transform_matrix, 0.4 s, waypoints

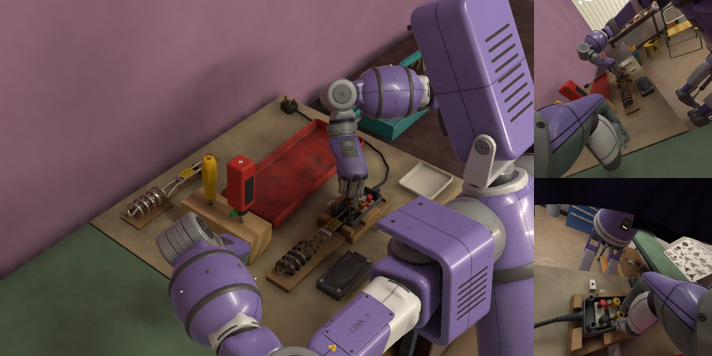R 433 -46 904, -1 0 -100, -89 45 1, 3, tips 14 35 124, 16 60 125, 7 44 63, -10 42 56. L 329 360 981, 0 0 -100, -36 93 0, 0, tips 21 -44 80, 17 -46 124, 6 -44 75, -10 -40 66. Base. Camera -335 856 1926, 58 -50 -64, -64 -77 2
right matrix: -0.452 -0.892 -0.013 0.433 -0.892 0.452 0.004 -0.046 0.002 0.013 -1.000 0.904; gripper: 0.003; thumb: 0.014 0.035 0.124; index: 0.016 0.060 0.125; middle: 0.007 0.044 0.063; ring: -0.010 0.042 0.056
left matrix: -0.932 -0.363 -0.001 0.329 -0.363 0.932 0.002 0.360 0.000 0.003 -1.000 0.981; gripper: 0.000; thumb: 0.021 -0.044 0.080; index: 0.017 -0.046 0.124; middle: 0.006 -0.044 0.075; ring: -0.010 -0.040 0.066
base: 0.000 0.000 0.000

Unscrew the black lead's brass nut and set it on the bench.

right matrix: -0.893 -0.449 -0.011 0.434 -0.449 0.893 0.006 -0.048 0.007 0.010 -1.000 0.904; gripper: 0.007; thumb: 0.014 0.032 0.124; index: 0.014 0.064 0.126; middle: 0.007 0.044 0.065; ring: -0.010 0.041 0.057
left matrix: -0.932 -0.363 -0.001 0.329 -0.363 0.932 0.001 0.359 0.000 0.002 -1.000 0.982; index: 0.017 -0.047 0.125; ring: -0.010 -0.040 0.067
base: -0.001 0.000 0.000
